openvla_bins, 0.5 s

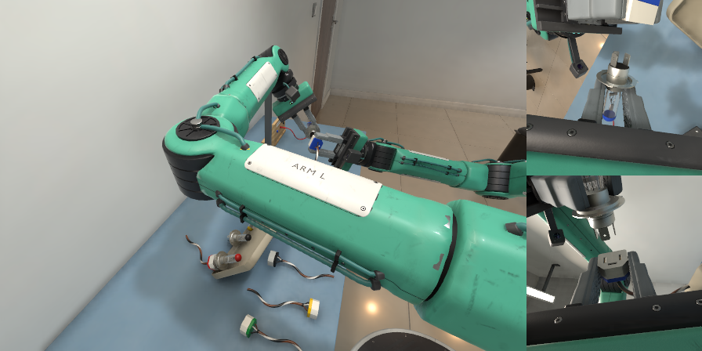R 139 -84 642, -94 -15 -31, -30 79 53, 31. L 138 -133 707, 58 68 45, -82 47 33, 20. Camera 1353, -1 -79 -62

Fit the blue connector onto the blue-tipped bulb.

128 121 138 127 129 127 0 128 128 128 128 128 128 1
